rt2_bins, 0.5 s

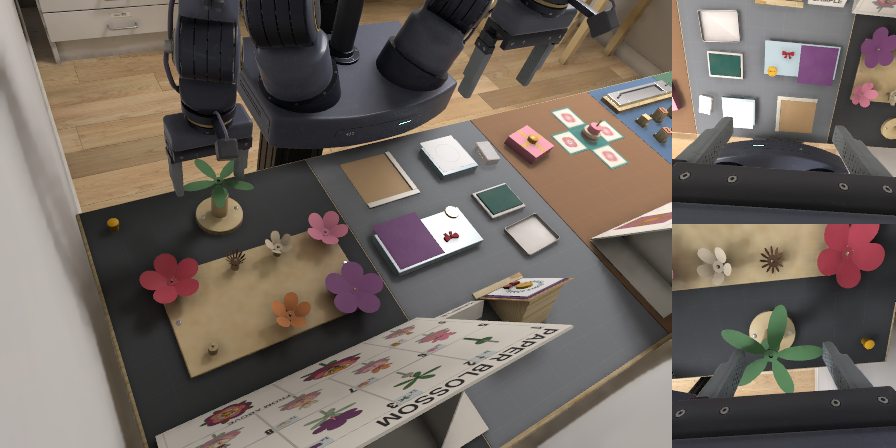R 267 -403 114, 0 0 -100, 0 -100 0, 84. L 377 -5 308, 0 0 -100, 0 -100 0, 110. Base. Camera 753 -570 677, -47 43 -77, 47 86 20

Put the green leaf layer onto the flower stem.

0 122 132 122 128 129 127 67 128 128 128 128 128 128 0 128 128 128
